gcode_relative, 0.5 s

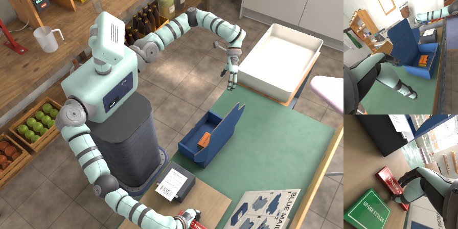R 675 -230 26, 24 5 -97, -1 100 5, 29, tips 12 17 104, 18 58 105, 3 58 105. L 474 328 194, -11 -35 -93, -77 62 -14, 81, tips 13 10 103, 18 -89 104, 4 -89 105. Base. Camera 842 -472 1175, -38 43 -82, 80 60 -6

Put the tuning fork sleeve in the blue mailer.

T1 G91 G1 X-0.3 Y0.1 Z47.7 A0.0 B0.0 C0.0 S14.1
